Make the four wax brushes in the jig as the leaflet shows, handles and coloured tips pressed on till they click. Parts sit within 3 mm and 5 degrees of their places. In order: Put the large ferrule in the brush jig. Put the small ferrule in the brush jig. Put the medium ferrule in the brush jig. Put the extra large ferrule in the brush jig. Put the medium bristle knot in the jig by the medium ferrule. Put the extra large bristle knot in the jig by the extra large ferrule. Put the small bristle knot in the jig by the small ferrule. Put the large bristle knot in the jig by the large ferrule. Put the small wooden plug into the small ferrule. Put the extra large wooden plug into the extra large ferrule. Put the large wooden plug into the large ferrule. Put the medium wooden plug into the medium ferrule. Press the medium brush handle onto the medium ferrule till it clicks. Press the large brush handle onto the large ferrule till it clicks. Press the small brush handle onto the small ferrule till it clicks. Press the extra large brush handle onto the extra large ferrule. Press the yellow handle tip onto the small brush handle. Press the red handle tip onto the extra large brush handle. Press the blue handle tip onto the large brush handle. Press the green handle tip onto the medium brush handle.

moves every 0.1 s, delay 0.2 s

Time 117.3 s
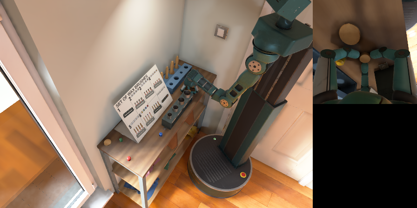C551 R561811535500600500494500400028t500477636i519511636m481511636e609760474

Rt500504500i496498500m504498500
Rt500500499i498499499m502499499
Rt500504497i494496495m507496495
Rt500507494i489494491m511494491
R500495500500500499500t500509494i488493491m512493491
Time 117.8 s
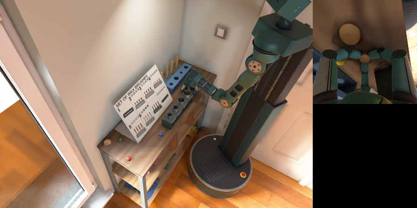C551 R561811535500600500494500400023t500479637i517510637m484509637e609760474

R499485499t500508496i489493493m511494493
R491471496499497499500
R479458492498493498500
R467452484498487497500t500507496
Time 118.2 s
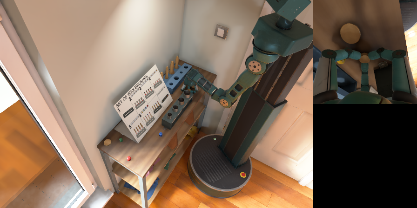C551 R561809535501600500494500400021t500481635i516509635m485509635e608760474

R461453475498481498500
R461460463498477499500
R465468452499476500500
R470478442499478501500
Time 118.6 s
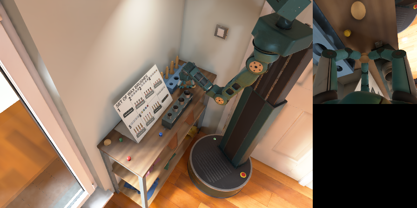C551 R548789528504600498515498401020t500481635i516509635m485509635e597757477

R475487437499481501500
R477494434500483502500
R478498434500485502500
R479498434499486502500
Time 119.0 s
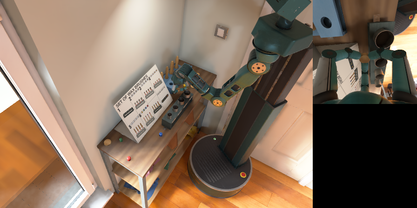C551 R536781507504600499541498409020t500481635i516509635m485509635e595757472

R480495434499487501500
R482493440500488501500
R484494451500489501500
R489498465499490501500
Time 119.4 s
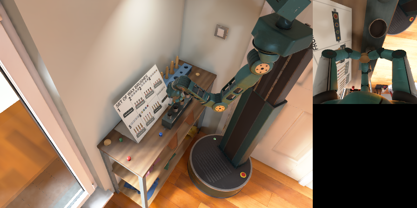C551 R526779477501600500561499420020t500481635i516509635m485509635e591756461

R493503477499491501500
R496506488499493501500
R498508496
R500506500
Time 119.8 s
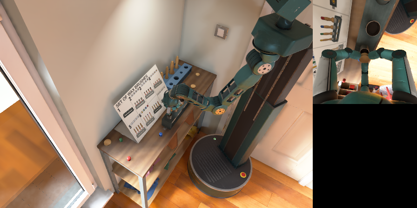C551 R522779464500600501571500430020t500481635i516509635m485509635e590756457

R500504500500500500500
hold
hold
Ri489493492
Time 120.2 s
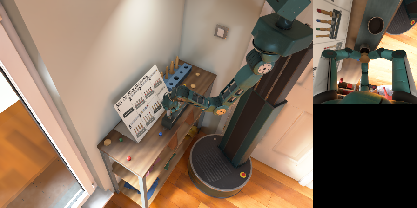C551 R522781463500600500572500431020t500481635i516509635m485509635e591756457

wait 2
R501506500
R501512500
R501514500
R500511500
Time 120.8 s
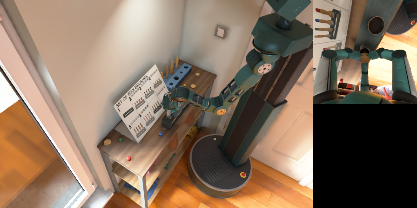C551 R522782463500600500572500431020t500481635i516509635m485509635e592756457

R500507500
hold
R500501500
hold
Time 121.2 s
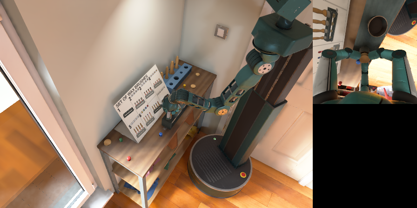C551 R522786463500600500572500431020t500481635i516509635m485509635e594757457

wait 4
R499500499
hold
hold
hold
Rt500503499i494496496m506497497
